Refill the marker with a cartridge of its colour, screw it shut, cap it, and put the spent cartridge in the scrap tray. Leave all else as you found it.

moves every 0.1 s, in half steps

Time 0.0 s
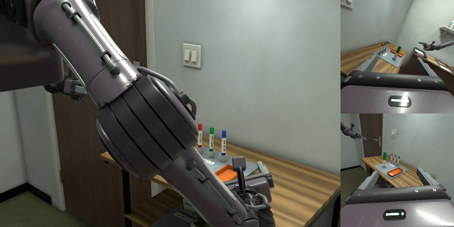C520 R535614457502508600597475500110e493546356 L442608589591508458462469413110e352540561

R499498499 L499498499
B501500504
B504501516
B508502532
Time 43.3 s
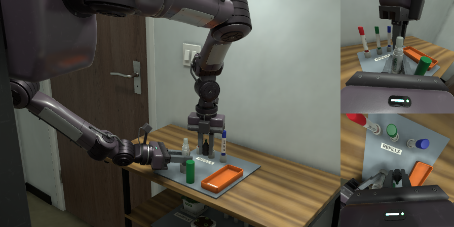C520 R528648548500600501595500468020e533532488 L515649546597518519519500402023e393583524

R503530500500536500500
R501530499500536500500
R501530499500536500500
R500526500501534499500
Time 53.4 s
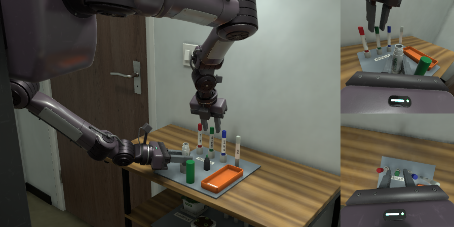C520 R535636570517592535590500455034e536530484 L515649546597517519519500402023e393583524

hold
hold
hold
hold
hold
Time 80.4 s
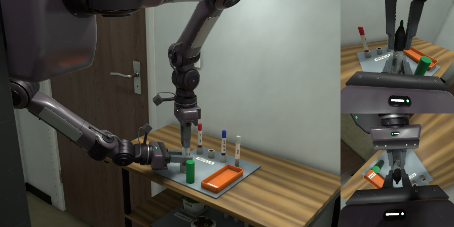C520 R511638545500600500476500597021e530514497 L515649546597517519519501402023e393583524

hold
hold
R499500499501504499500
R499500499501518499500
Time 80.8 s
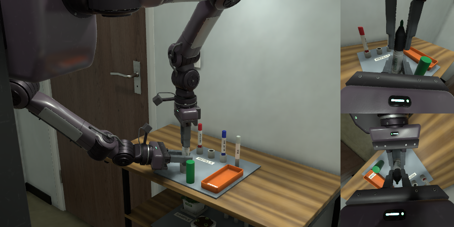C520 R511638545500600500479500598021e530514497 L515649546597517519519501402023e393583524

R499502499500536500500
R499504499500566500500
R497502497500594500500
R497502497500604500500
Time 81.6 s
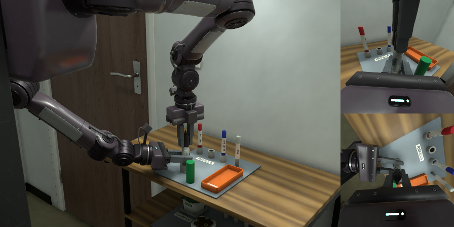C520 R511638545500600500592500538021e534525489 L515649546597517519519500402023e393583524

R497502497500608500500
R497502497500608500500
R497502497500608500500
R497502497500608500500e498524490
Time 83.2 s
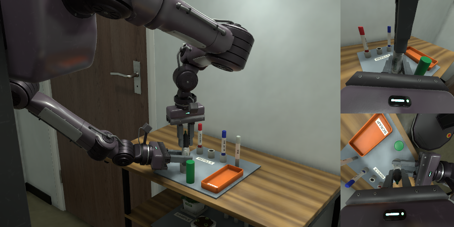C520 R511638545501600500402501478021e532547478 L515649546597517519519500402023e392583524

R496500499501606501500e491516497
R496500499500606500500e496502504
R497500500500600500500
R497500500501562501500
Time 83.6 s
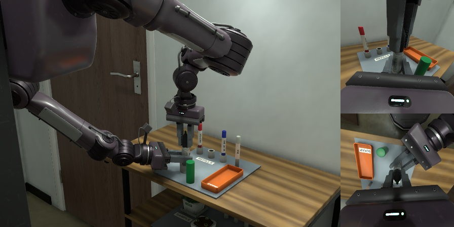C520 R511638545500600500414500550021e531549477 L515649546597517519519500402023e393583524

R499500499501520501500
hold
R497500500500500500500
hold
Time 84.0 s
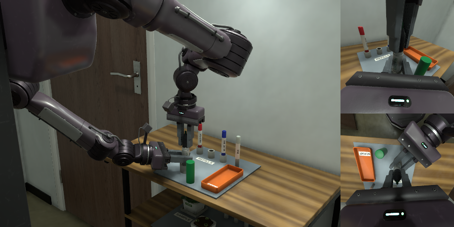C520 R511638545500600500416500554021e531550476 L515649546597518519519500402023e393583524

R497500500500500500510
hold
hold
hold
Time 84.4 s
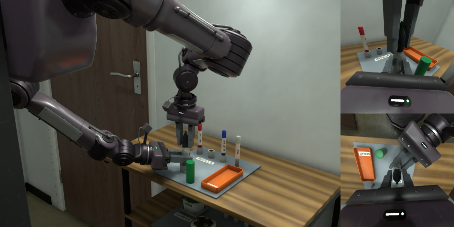C520 R511638545500600500416500554031e531550477 L515649546597518519519500402023e393583524

hold
R497498497
R497498497500496500500
R499498499500482500500
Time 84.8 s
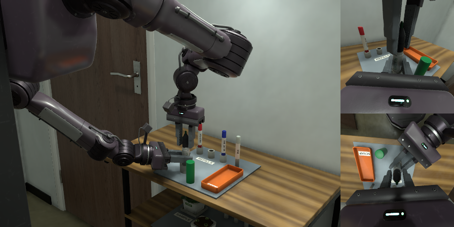C520 R511638545500600500414500551031e531550476 L516649546597517519519501402023e393583524

R499496499500464500500e504486510
R499498499500434500500
R497498500501406499500
R496498499501396499500
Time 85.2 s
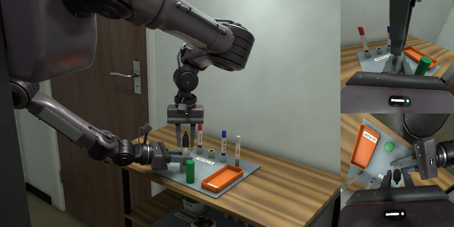C520 R511638545500600501400500497031e533547478 L516649546597518519519500402023e392583524

R499496499500392500500
R499498499500392500500
R497498500500392497500e503474517
R496498499501392499500
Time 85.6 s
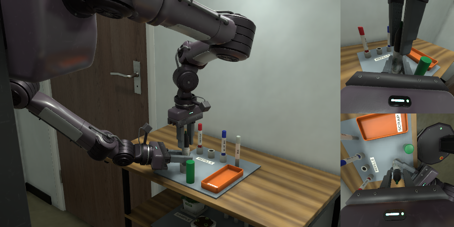C520 R511638545500600501436501424031e534542480 L516649546597517519519500402023e393583524

R496498499500394500500
R499498499499394499500
R499498499500392500500e500474520
R497498500500392500500
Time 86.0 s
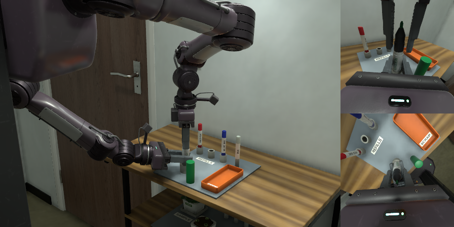C520 R511638545500600500513500401031e535537483 L516649546597517519519500402023e393583524

R497498500501392499500
R497498497501392499500
R497498497500394500500
R499498499500394500500e496472521
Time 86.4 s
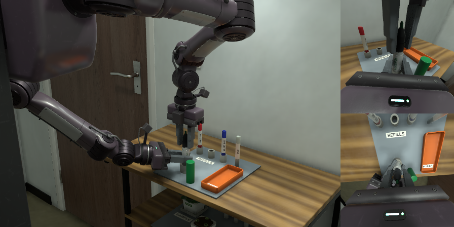C520 R511638545500600500582500442031e535531485 L515649546597517519520500402023e393583524

R497498500500392500500
R497498500500392500500
R499498499501392499500
R499496499501392499500
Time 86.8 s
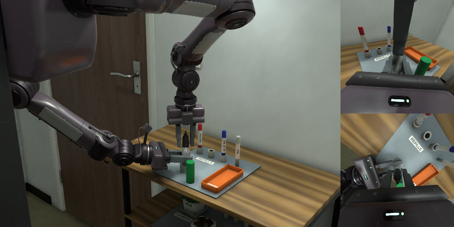C520 R511638545500600501598500522031e535525489 L515649546597517519519500402023e393583524

R497498497500394500500
R496498499500394500500
R497498500500392500500
R499498499499392499500e492492511
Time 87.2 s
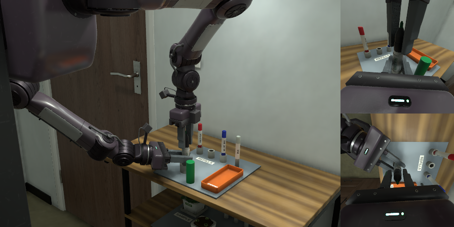C520 R511638545500600500550500587031e533519493 L515649546597517519519500402023e393583524

R499498499501392499500e496500507
R497500497500392500500
R497498500500400500500
R497496500500440500500
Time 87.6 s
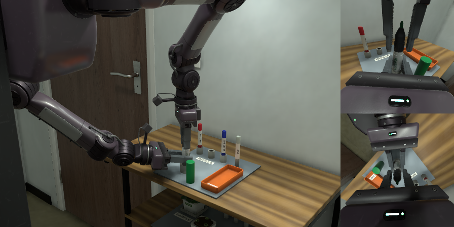C520 R511638545500600500477500597031e531516495 L515649546597517519519500402023e392583524

R499498499500480500500
hold
hold
R497498497500500500469
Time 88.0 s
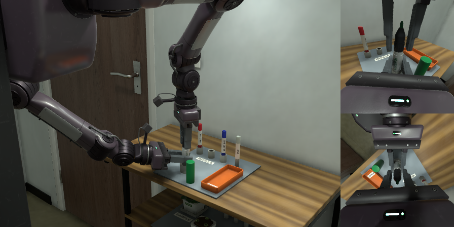C520 R511638545500600500473500596031e531515496 L515649546597518519519500402023e392583524

hold
R497498500
hold
hold
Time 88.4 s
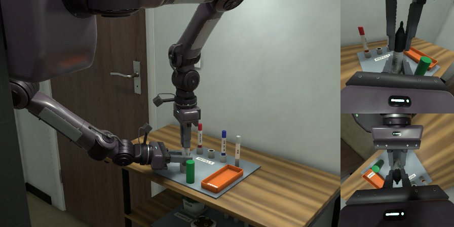C520 R511638545500600500473500596020e531515496 L515649546597517519519500402023e392583524

hold
R499498499501504499500
R499500499501516499500
R499500499500536500500
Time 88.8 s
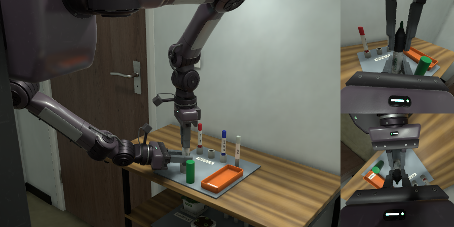C520 R511638545500600500482500598020e531515496 L515649546597517519519501402023e393583524

R499500499500566500500
R499500499500592500500
R499500499500604500500
R497500497500606500500
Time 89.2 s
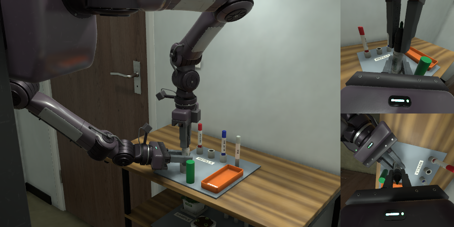C520 R511638545500600500550500587020e533521492 L515649546597517519519500402023e392583524

R497500497500604500500
R497500497500604500500
R497500497500606500500
R497500497499606501500
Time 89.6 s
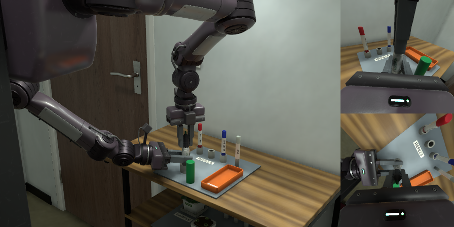C520 R511638545500600501597500523020e535528487 L515649546597517519519500402023e392583524

R497500497499604501500
R496500496497604500500
R496500496499606501500
R496500496500606500500
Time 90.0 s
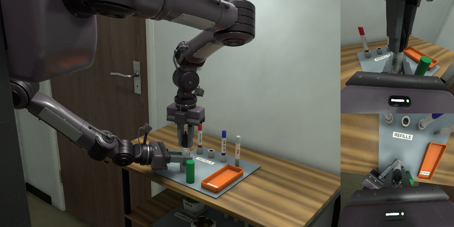C520 R511638545500600501583501445020e535534484 L515649546597517519519501402023e392583524

R496500496499604501500e494518497
R496500496499606501500
R496498496499606501500
R494498497499604501500
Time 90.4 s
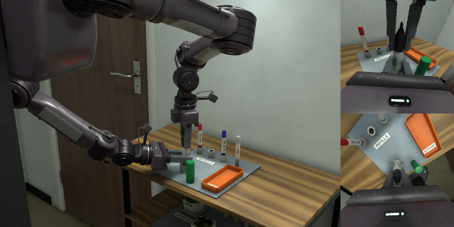C520 R511638545500600501518501402021e535539481 L515649546597517519519501402023e393583524

R494498497499606501500
R496498499500600500500
R500500497499562499500
R500500497
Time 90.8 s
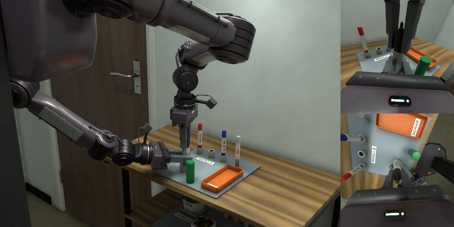C520 R511638545500600501462501408021e534543479 L516649546597518518518501402023e393583524

hold
R499498499500502500500
R499498499500502500529
hold
hold
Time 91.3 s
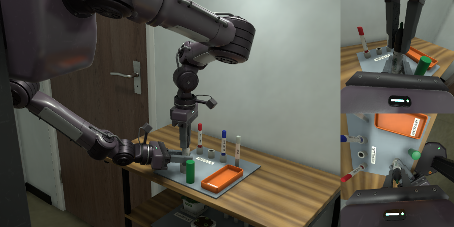C520 R511638545500600501461500408021e534543479 L516649546597518518519501402023e393583524

hold
hold
R496498499
R496494499
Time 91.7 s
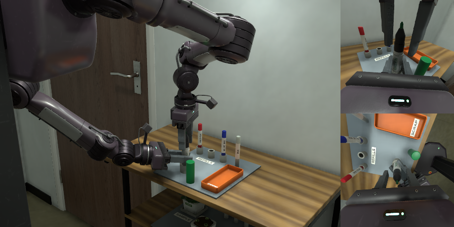C520 R511638545500600500461500408050e534543479 L515649546597517519520500402023e393583524

R499470499
R499444499e514466506
R499434499501496499500e518448510
R497436497500490497500e514452508
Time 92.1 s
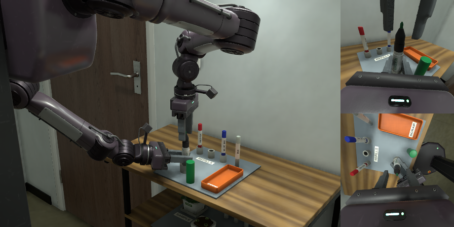C520 R511629545500600501462501408050e537536479 L515649546597517519519500402023e393583524

R498452490501480496500
R500472486504470493500
R500486477503464491500
R500492475503464491500
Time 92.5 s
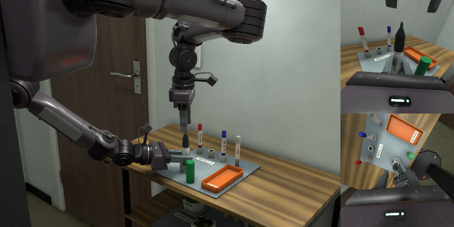C520 R511621542505600504482504402050e540531477 L515649546597517519519500402023e393583524

R500498475504464490500
R500502475504464490500
R500504475506464491500
R500506475504464493500
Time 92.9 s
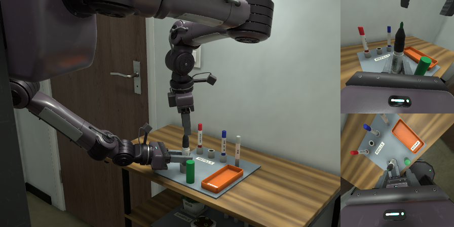C520 R512622536510599509511508401050e542530471 L515649546597517519519500402023e393583524

R500508475503464491500
R498510476504464490500
R498510479506464491500
R500510477504466493500
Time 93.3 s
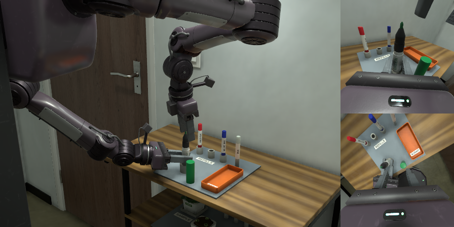C520 R512624531513598516539509408050e544530465 L515649546597517519519500402023e393583524

R500512477504466490500e510494473
R498514479504464490500e508494474
R498514482506464491500e507492473
R500516483504464493500e505496472
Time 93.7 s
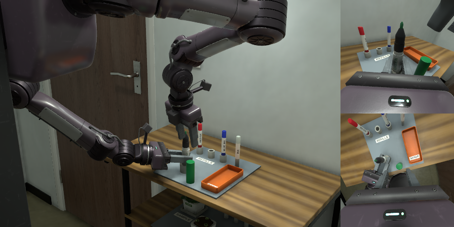C520 R513628527515596523563509423050e546528458 L515649546597518519519500402023e393583524

R498518484504464493500e504498473
R498520484506464491500
R500520489504464490500
R498522490504464490500
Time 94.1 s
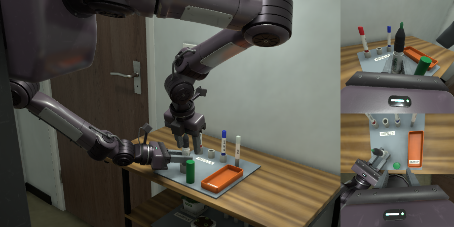C520 R513632524514595529582506443050e547528452 L516649546597518519519501402023e393583524

R499524496506464491500
R499524499506464491500
R499522501504466493500
R499520504504470493500
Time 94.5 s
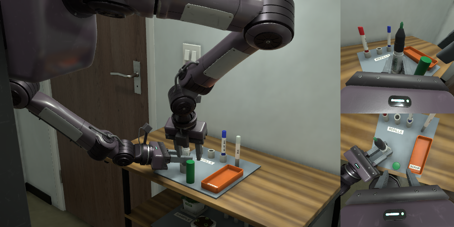C520 R513638523511593536595502468050e547529450 L515649546597518519519501402023e393583524

R499510504503482494500
R496502501
hold
hold
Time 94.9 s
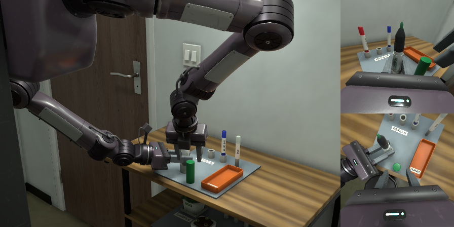C520 R513640524510592538597500475050e547529450 L515649546597518519519500402023e393583524

R499514507
R500534514
R500542517
R500542517
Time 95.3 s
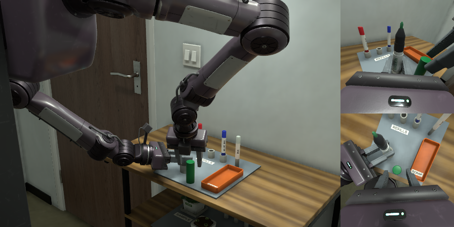C520 R514646527510592538597500475050e545533454 L516649546597518519519500402023e393583524

R500536514
R500524508
R499510504
R497502500
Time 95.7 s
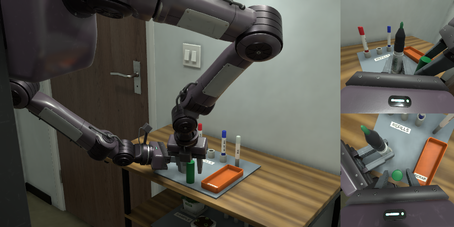C520 R514652529510592538597500475050e544536458 L515649546597518519519500402023e393583524

hold
R499498499
R499498499500500500460
R497498500500500500460
R497498500500500500460
hold
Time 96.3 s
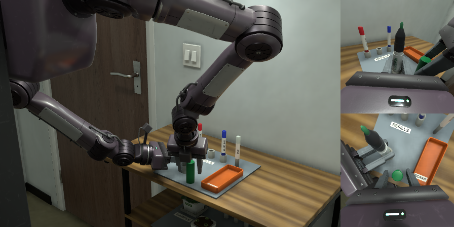C520 R514652529510592538597500475047e544536458 L515649546597518519519500402023e393583524

hold
R499498499500500500460
hold
hold
R497494500
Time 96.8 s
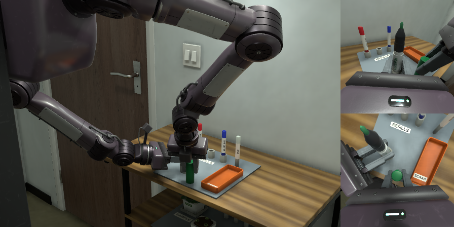C520 R514652529509592538597500475025e544536458 L515649546597518519519500402023e393583524

R499474501
R500448500500502500500e511470491
R497426500500504500500
R496412504500506500500
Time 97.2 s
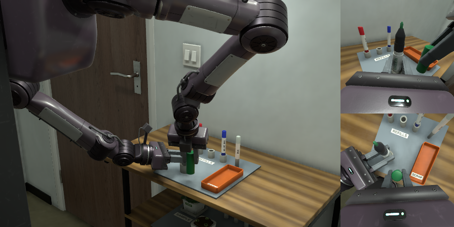C520 R514642530510592538596500474025e546531455 L516649546597517519519500402023e393583524

R494406511500506500500
R495406517499506499500
R493410527499506499500
R492416537500508500500
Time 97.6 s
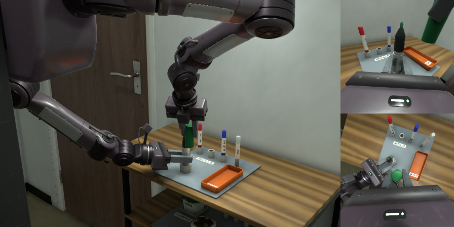C520 R514621534512592537595500469025e548523453 L516649546597517519520501402023e393583524

R486434551500506500500e496476552
R484458560499506499500
R488490547
R493518524500502500500
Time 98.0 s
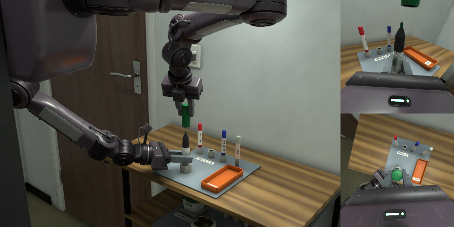C520 R512612545514592536594500465025e546520465 L515649546597517519519500402023e393583524

R496516507
hold
hold
hold
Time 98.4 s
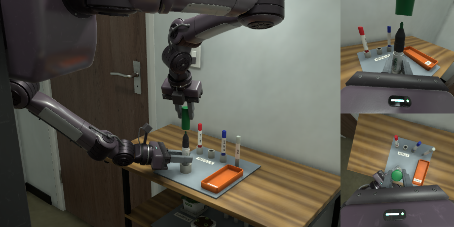C520 R512614546514592537593500464025e546522466 L515649546597518519520501402023e393583524

R496500501
hold
R497510500
R497530500
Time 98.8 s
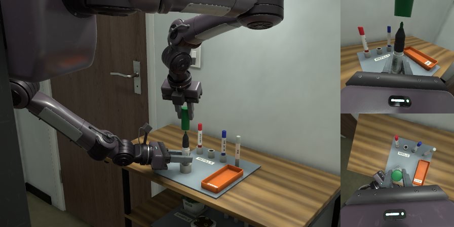C520 R512615546514592536593500464025e546522466 L515649546597517519519500402023e393583524

R497540500
R496540499
R497536500
R497536500
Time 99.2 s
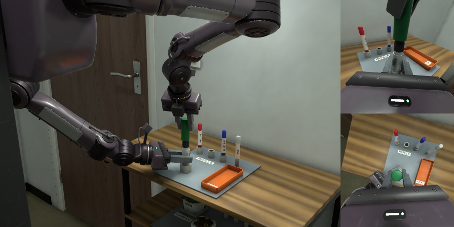C520 R512625546514592536593500464025e544527468 L515649546597518519519500402023e393583524

R497534500
R497534497
R497532497
R497532500
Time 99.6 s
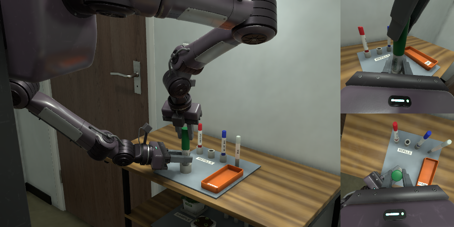C520 R512632547514592537593500464025e543530469 L515649546597518519520500402023e393583524

R497530497500500500500
hold
hold
hold
